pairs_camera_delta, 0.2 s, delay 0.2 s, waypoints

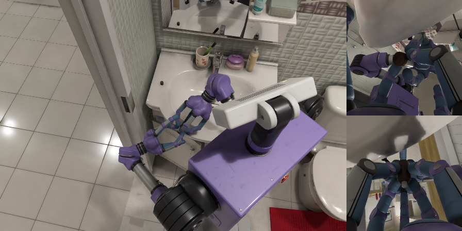R 47 52 1312, -56 70 45, -23 39 -89, 27, tips 0 -24 180, 23 0 179, 0 23 179, -23 0 179. L 29 71 1325, 90 -43 10, -41 -71 57, 20, tips 0 19 179, 115 0 177, 0 -20 178, -115 0 177. Camera 2085, -3 -50 -86

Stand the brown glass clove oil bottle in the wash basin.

R: position x=+0 y=+0 z=-1 rotation rx=+0.1 ry=+0.3 rz=+0.1 grip=-18 thumb thumb_x=+0 thumb_y=+6 thumb_z=-2 index index_x=-8 index_y=-1 index_z=-3 middle middle_x=+0 middle_y=-7 middle_z=-3 ring ring_x=+8 ring_y=+0 ring_z=-3 | L: position x=+0 y=+0 z=+0 rotation rx=-0.2 ry=-0.7 rz=+0.4 grip=-15 thumb thumb_x=+1 thumb_y=-20 thumb_z=-12 index index_x=+1 index_y=+0 index_z=+0 middle middle_x=+0 middle_y=+30 middle_z=-19 ring ring_x=-1 ring_y=+0 ring_z=+0
